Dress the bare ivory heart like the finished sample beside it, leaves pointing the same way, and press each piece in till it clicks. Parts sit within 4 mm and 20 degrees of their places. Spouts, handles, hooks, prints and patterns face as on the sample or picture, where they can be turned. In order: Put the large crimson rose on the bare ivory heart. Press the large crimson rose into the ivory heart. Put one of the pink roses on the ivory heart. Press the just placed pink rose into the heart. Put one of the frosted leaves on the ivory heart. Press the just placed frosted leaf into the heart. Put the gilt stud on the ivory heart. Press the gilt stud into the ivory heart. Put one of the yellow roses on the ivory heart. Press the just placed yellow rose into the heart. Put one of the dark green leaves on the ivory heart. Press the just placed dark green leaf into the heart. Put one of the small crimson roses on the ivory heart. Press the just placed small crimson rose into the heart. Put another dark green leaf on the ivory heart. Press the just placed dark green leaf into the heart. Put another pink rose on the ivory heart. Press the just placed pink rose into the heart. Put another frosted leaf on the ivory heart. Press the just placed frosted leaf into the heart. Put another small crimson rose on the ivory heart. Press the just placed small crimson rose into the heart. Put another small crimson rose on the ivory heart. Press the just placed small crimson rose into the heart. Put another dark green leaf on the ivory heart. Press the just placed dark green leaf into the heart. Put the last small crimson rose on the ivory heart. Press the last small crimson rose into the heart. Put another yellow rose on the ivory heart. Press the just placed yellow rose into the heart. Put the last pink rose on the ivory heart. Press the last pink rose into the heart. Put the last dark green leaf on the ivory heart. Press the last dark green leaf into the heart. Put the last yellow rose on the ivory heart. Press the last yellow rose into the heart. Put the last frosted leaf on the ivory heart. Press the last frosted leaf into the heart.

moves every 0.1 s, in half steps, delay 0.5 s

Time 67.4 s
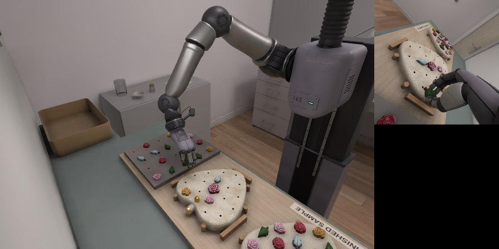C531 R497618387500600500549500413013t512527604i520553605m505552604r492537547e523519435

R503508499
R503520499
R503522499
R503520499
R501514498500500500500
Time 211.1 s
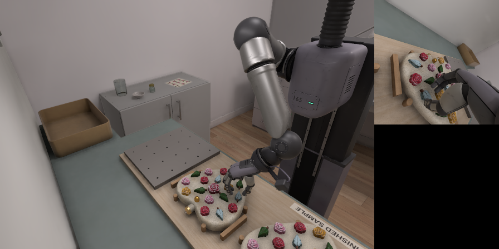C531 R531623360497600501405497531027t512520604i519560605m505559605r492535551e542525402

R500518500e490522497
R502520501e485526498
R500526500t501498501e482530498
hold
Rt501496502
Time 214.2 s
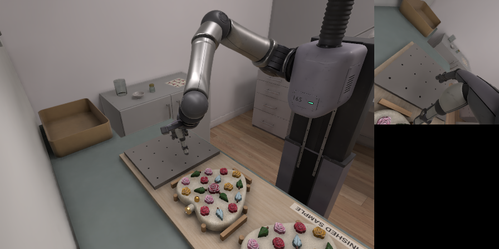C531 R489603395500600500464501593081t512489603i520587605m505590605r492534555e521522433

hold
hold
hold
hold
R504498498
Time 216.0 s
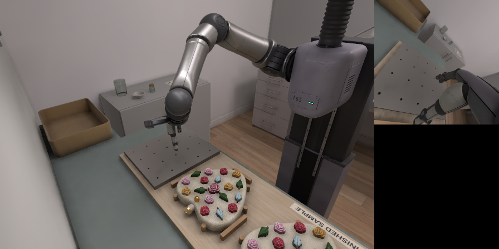C531 R485602398500600500479500598081t512489603i520588605m505590605r492534555e520523434

done
